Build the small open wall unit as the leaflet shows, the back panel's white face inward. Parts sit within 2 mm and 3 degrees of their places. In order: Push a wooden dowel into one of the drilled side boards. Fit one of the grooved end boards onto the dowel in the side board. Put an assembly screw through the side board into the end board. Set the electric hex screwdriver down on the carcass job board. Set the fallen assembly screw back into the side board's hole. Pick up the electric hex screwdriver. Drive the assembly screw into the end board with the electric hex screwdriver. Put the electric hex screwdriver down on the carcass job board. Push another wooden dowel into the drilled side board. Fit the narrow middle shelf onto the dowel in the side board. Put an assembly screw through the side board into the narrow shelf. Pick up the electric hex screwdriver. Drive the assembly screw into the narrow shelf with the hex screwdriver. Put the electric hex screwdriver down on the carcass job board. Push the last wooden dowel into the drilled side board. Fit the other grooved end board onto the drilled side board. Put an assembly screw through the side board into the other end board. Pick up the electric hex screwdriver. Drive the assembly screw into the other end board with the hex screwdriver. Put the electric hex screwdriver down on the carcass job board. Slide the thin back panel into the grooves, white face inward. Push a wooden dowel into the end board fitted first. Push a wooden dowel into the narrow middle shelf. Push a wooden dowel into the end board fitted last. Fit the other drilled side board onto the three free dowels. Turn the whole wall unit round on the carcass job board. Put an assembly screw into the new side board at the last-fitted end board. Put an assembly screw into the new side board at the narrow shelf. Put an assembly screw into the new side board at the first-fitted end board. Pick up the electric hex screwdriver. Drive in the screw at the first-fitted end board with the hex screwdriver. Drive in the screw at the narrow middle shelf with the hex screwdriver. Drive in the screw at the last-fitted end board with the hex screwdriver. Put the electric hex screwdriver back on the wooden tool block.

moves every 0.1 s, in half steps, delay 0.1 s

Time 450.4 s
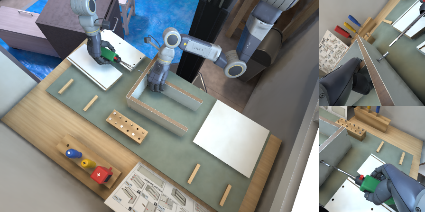C570 R453684377547586520458542420037t514518624i522569625m504569625r488569622l472568609e444622467 L507695347515599493556498583010t508466623i521441625m506442625r487443622l473443609e587666363

hold
R499500502
hold
hold
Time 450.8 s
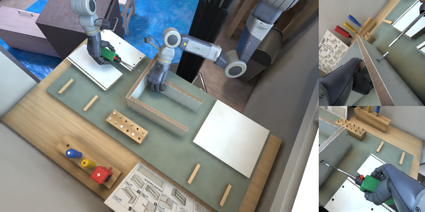C570 R453684377547586520458542420037t514518624i522569625m504569625r488569622l472568609e444622467 L507695347515599493556498583010t508466623i521441625m506442625r487443622l473443609e587666363

hold
hold
hold
R501502503
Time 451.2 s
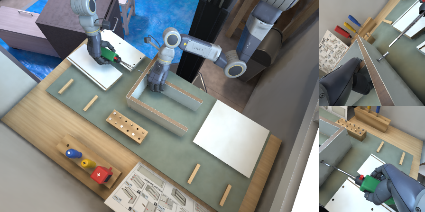C570 R453684377547586520458542420037t514518624i522569625m504569625r488569622l472568609e444622467 L507695347515599493556498583010t508466623i521441625m506442625r487443622l473443609e587666363

R503504504501500503500
R506506505
R506506505501502503500
R504504505
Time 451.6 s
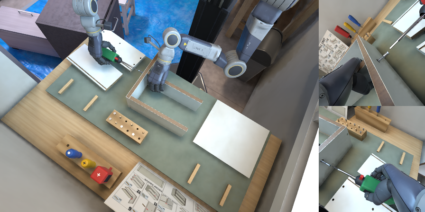C570 R454685377546586521457542420037t514518624i522569625m504569625r488569622l472568609e444622468 L507695347515599493556498583010t508466623i521441625m506442625r487443622l473443609e587666363

R503502504
Rt499530492i499485496m501492498r500494498
hold
hold
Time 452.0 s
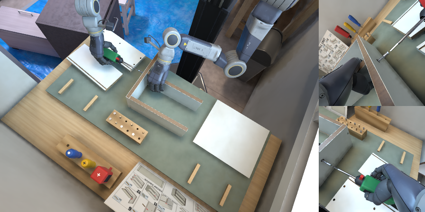C570 R455685377546587520456542420037t515518624i521569625m504569626r487569622l472568609e444622468 L507695347515599493556498583010t508466623i521441625m506442625r487443622l473443609e587666363

hold
hold
R499500502
hold
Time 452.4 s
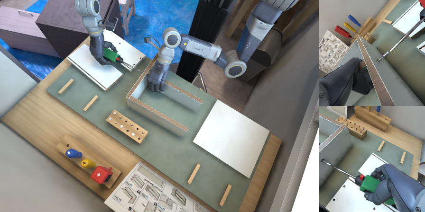C570 R455685377546587520456542420037t515518624i521569625m504569626r487569622l472568609e444622468 L507695347515599493556498583010t508466623i521441625m506442625r487443622l473443609e587666363

R500500500
hold
hold
Lm499512494l499501500
